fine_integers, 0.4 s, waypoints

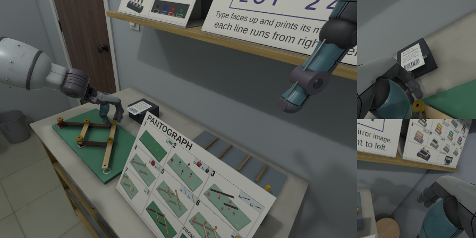R 590 -99 522, 0 -1 -100, 87 -50 0, 119, tips 21 -14 152, 30 130 154, 6 130 155. L 512 620 67, 0 -1 -100, -91 -42 0, 27, tips 21 -34 153, 34 -82 154, 9 -82 154. Base. Camera 334 -136 609, 48 66 -58, 83 -56 6
58994,-9874,52182,27166,15682,-98,11900,2130,-1358,15191,2992,12958,15360,577,13027,15451,51160,61954,6748,26466,-16828,84,2710,2104,-3422,15292,3387,-8160,15432,904,-8185,15396,0,0,0

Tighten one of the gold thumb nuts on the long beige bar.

59031,-9881,52164,27166,15680,-99,11900,2124,-1353,15192,2996,12954,15362,572,13023,15453,51307,61828,6749,30789,-5855,45,2688,2133,-3482,15296,3383,-8140,15430,903,-8170,15429,6,-12,1
